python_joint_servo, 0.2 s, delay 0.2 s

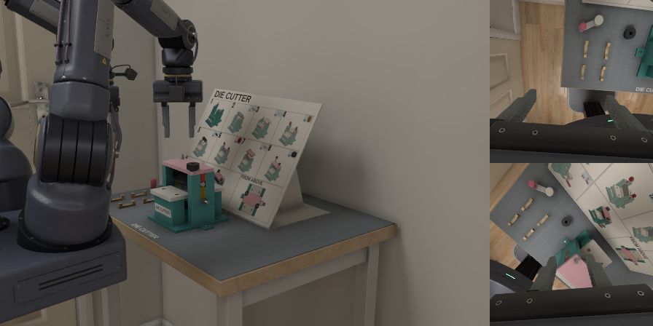R joints -62 40 -41 91 8 66 -25, 427 2 189, 0 0 -100, 74 -68 0, 46. L joints -23 6 -12 121 -21 59 17, 339 199 170, 0 -1 -100, -10 -99 1, 110. Torso joints 502. Base. Camera -352 -1029 422, 67 70 -23, 72 -69 1
right.servo_j([-1.082, 0.706, -0.712, 1.590, 0.135, 1.152, -0.428])
right.gripper.move(0.046)
left.servo_j([-0.396, 0.098, -0.207, 2.111, -0.370, 1.033, 0.294])
left.gripper.move(0.110)
torso.move(0.502)
base.move(0.000, 0.000, 0.000)

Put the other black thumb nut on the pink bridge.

right.servo_j([-0.956, 0.740, -0.505, 1.506, 0.036, 1.150, -1.011])
left.servo_j([-0.396, 0.097, -0.207, 2.111, -0.370, 1.034, 0.294])
